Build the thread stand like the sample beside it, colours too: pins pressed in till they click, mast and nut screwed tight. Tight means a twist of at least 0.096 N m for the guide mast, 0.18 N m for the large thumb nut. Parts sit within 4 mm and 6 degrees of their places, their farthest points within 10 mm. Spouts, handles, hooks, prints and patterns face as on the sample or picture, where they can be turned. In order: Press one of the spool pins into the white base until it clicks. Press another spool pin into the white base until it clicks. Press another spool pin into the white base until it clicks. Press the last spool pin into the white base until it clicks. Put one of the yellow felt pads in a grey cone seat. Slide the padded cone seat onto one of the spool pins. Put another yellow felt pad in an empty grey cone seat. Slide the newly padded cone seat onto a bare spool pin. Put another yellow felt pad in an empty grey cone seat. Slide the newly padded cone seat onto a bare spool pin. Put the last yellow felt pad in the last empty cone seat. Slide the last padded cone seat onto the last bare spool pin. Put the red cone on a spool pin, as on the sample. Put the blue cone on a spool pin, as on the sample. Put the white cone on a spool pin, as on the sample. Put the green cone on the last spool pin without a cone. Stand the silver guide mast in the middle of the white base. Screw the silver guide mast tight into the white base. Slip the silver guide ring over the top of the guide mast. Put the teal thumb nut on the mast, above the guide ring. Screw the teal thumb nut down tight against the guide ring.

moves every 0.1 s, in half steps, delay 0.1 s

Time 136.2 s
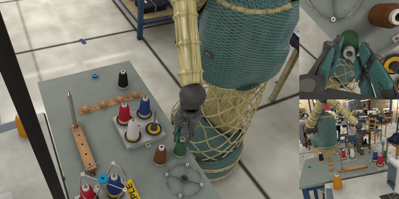C545 R547717416500600500413500550018e533580504

hold
R502500499500500500496
hold
hold
hold
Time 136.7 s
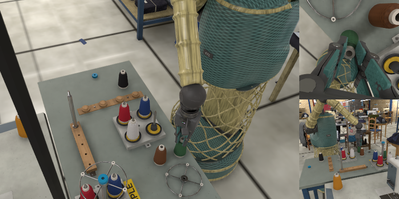C545 R547717416500600501413499550018e533580504

R501496502
R500486503
R489462508
R477436516e484468543
R465416527e476458562
R455408537e471456573
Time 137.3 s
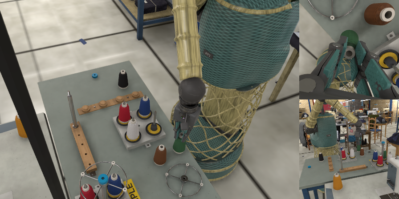C545 R544707418500600500413500550018e530573513

R450406543e470456578
R447410546e473460579
R446412544e475464578
R449420542e477470574
R460440534e483480554
